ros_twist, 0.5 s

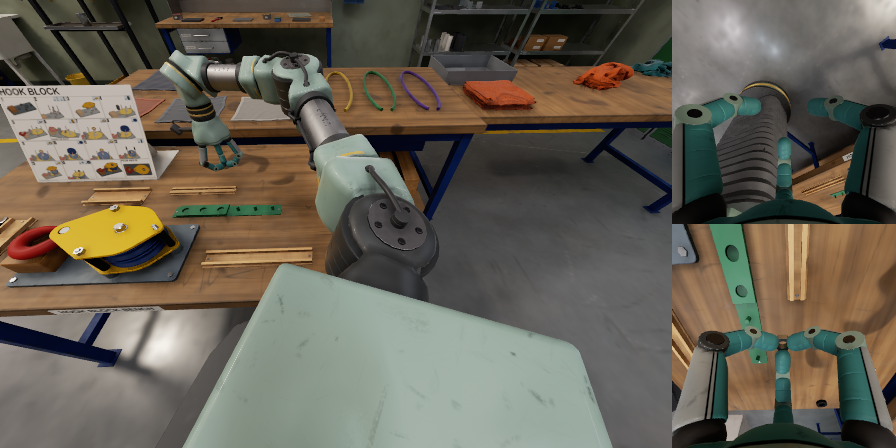R 533 -523 941, 0 0 -100, -24 -97 0, 12, tips 0 -15 132, 12 6 132, -12 5 132. L 415 409 1055, 0 0 -100, 100 9 0, 57, tips 0 36 138, 32 -18 138, -32 -18 138. Base. Head -73 50. Camera 48 -74 1353, 18 -61 -77, -96 -29 0

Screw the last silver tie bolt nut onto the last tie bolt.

right_twist: {linear: {x: 0.054, y: 0.212, z: 0.021}, angular: {x: 0.00, y: 0.00, z: 1.17}}
right_gripper: {position: 0.000}
right_thumb: {thumb_x: 0.000, thumb_y: 0.000, thumb_z: 0.000}
right_index: {index_x: 0.000, index_y: 0.000, index_z: 0.000}
right_middle: {middle_x: 0.000, middle_y: 0.000, middle_z: 0.000}
left_twist: {linear: {x: 0.000, y: 0.000, z: 0.000}, angular: {x: 0.00, y: 0.00, z: 0.00}}
left_gripper: {position: 0.057}
left_thumb: {thumb_x: 0.000, thumb_y: 0.000, thumb_z: 0.000}
left_index: {index_x: 0.000, index_y: 0.000, index_z: 0.000}
left_middle: {middle_x: 0.000, middle_y: 0.000, middle_z: 0.000}
cmd_vel: {linear: {x: 0.000, y: 0.000}, angular: {z: 0.000}}
head: {pan: 0.00, tilt: 0.00}
